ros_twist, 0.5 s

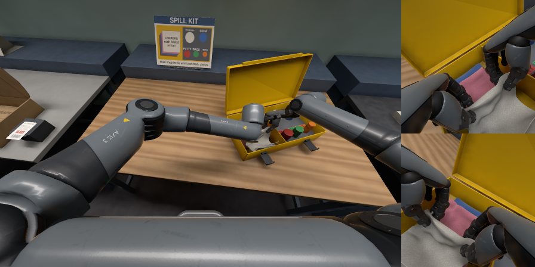R 533 -341 101, -35 13 -93, 88 37 -29, 0, tips 17 39 123, 24 56 125, 6 55 123, -14 42 56. L 507 -250 100, -23 -30 -93, -96 -8 27, 0, tips 18 -39 122, 24 -58 125, 6 -55 123, -14 -42 56. Base. Head 0 55. Camera 122 0 655, 57 0 -82, 0 -100 0

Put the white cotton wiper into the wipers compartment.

right_twist: {linear: {x: 0.052, y: 0.017, z: -0.035}, angular: {x: 0.04, y: -0.13, z: -0.02}}
right_gripper: {position: 0.000}
right_thumb: {thumb_x: 0.000, thumb_y: 0.000, thumb_z: 0.000}
right_index: {index_x: 0.000, index_y: 0.000, index_z: 0.000}
right_middle: {middle_x: 0.000, middle_y: 0.000, middle_z: 0.000}
right_ring: {ring_x: 0.000, ring_y: 0.000, ring_z: 0.000}
left_twist: {linear: {x: 0.055, y: 0.017, z: -0.034}, angular: {x: 0.04, y: -0.13, z: -0.01}}
left_gripper: {position: 0.000}
left_thumb: {thumb_x: 0.000, thumb_y: 0.000, thumb_z: 0.000}
left_index: {index_x: 0.000, index_y: 0.000, index_z: 0.000}
left_middle: {middle_x: 0.000, middle_y: 0.000, middle_z: 0.000}
left_ring: {ring_x: 0.000, ring_y: 0.000, ring_z: 0.000}
cmd_vel: {linear: {x: 0.000, y: 0.000}, angular: {z: 0.000}}
head: {pan: 0.00, tilt: 0.00}
